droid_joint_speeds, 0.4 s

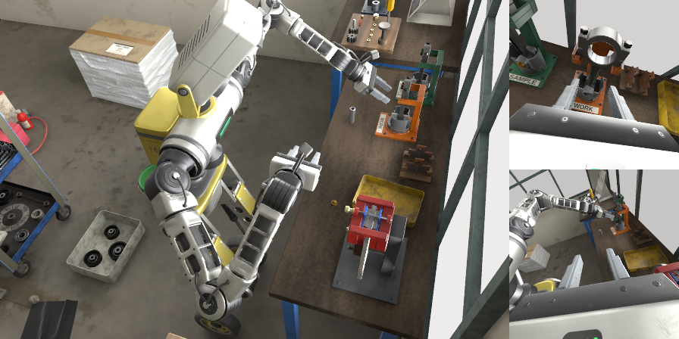R joints 51 40 -25 126 -74 71 -11, 347 -38 1163, 2 93 -38, 99 -6 -10, 45. L joints 5 96 -31 103 40 -15 -122, 489 495 939, 81 4 -59, 5 -100 1, 53. Torso joints 417. Base. Camera 550 -742 1989, -29 58 -76, 94 33 -10

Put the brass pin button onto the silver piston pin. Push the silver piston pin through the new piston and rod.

[-0.19, -0.08, -0.55, 0.11, -0.80, -0.13, 0.19, 0.59, 0.38, -0.04, -0.48, 0.72, -0.74, -1.41, 1.41, 0.50, 0.000, 0.000, 0.000, 0.000]
